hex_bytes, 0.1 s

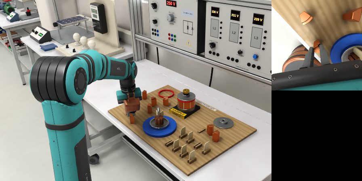R -87 727 1131, 0 100 0, 98 0 18, 17. Camera 796, -4 47 88, 100 9 0

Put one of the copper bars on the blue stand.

7FB81A7A18027FD7C7FFF
